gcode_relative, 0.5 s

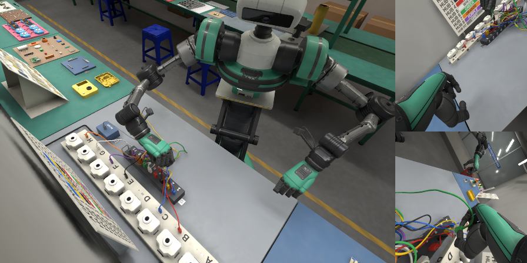R 540 -224 130, 32 14 -94, 3 99 16, 2, tips 18 33 107, 18 56 110, 7 45 62, -11 42 56, -22 42 51. L 483 203 129, -3 -3 -100, -80 61 0, 12, tips 17 -28 107, 18 -65 108, 6 -44 74, -10 -40 66, -21 -39 60. Base. Camera 915 -13 796, -65 -16 -74, -29 95 6

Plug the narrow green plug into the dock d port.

T1 G91 G1 X69.0 Y-42.7 Z-48.8 A-4.0 B10.7 C-16.6 S0.0
T2 G91 G1 X1.8 Y6.3 Z-0.2 A1.7 B-1.2 C0.2 S12.3
